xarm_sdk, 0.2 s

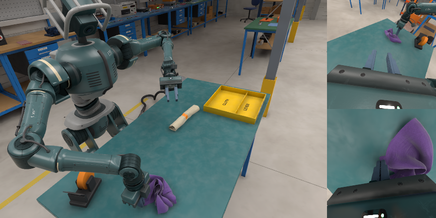R 511 -278 14, 0 8 -100, -14 99 8, 1. L 402 147 207, 51 -73 -46, -82 -57 -1, 30. Base. Camera 847 -593 693, -47 70 -53, 84 53 -5
right.set_servo_cartesian([511.2, -277.7, 14.3, 175.2, 0.5, -172.1])
right.set_gripper_position(8)
left.set_servo_cartesian([402.1, 147.1, 207.1, -179.0, -62.3, -56.3])
left.set_gripper_position(230)
base.move(0.0, 0.0, 0.0)

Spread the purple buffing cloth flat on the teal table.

right.set_servo_cartesian([510.3, -278.4, 9.4, 175.4, 0.2, -172.1])
right.set_gripper_position(23)
left.set_servo_cartesian([402.7, 146.7, 206.9, -179.0, -62.2, -56.2])
base.move(0.1, 0.2, 0.0)
